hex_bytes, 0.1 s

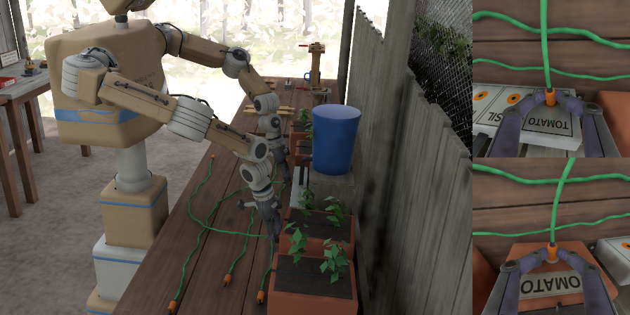R 121 751 1093, 29 96 5, 25 -13 96, 9, tips 0 -11 145, 0 14 146. L 196 769 1465, 31 93 -19, 17 14 97, 8, tips 0 11 145, 0 -13 146. Base. Camera 809, 0 41 91, 100 0 0

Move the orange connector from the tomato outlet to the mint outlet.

800800800800800800FFF80081D7EB8007E87EA8118097F7800800800FFF800800800800800800800800800
